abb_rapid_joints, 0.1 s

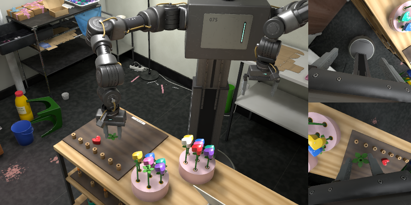R joints 99 50 -116 81 -72 9 -58, 549 -463 201, 0 0 -100, -1 -100 0, 42. L joints 128 14 -121 136 -51 12 -153, 365 130 321, 0 0 -100, 0 -100 0, 110. Torso joints 889. Camera 1430 -232 1043, -80 -6 -60, -8 100 0
T_ROB_R: MoveAbsJ [99.0,49.9,-115.8,81.2,-72.4,8.5,-57.8], vmax, fine, tool0;
T_ROB_R: g_MoveTo 42.2;
T_ROB_L: MoveAbsJ [128.0,14.1,-120.5,136.4,-50.7,12.4,-153.4], vmax, fine, tool0;
T_ROB_L: g_MoveTo 110.0;
Set_torso [888.7];

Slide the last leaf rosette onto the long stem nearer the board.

T_ROB_R: MoveAbsJ [99.4,39.4,-116.0,71.6,-73.4,13.2,-60.3], vmax, fine, tool0;
T_ROB_R: g_MoveTo 39.2;
T_ROB_L: MoveAbsJ [128.1,14.2,-120.4,136.4,-50.6,12.6,-153.4], vmax, fine, tool0;
